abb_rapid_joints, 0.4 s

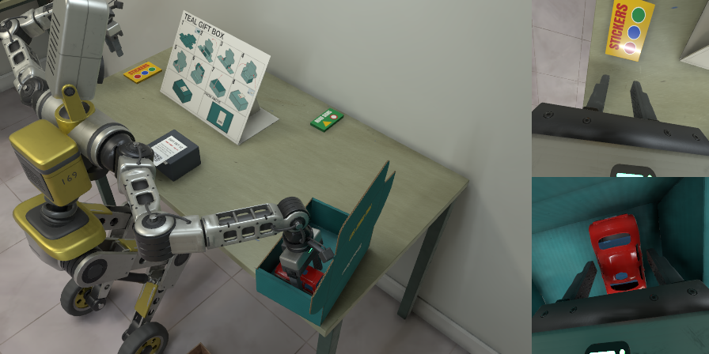R joints 71 122 -75 89 89 -79 50, 160 -707 817, 4 -25 -97, -99 -15 0, 80. L joints 127 73 -104 108 102 -101 34, 398 353 916, 14 0 -99, -2 -100 -1, 35. Torso joints 219. Base. Camera -393 -1068 1818, 53 47 -71, 66 -75 -1
T_ROB_R: MoveAbsJ [70.6,121.9,-75.4,88.7,88.7,-78.8,50.4], vmax, fine, tool0;
T_ROB_R: g_MoveTo 79.9;
T_ROB_L: MoveAbsJ [126.8,72.9,-103.6,108.3,102.1,-100.5,34.3], vmax, fine, tool0;
T_ROB_L: g_MoveTo 34.6;
Set_torso [219.0];
Set_base [0.0,0.0,0.0];

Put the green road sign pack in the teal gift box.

T_ROB_R: MoveAbsJ [68.4,122.4,-64.9,87.5,89.7,-86.9,48.6], vmax, fine, tool0;
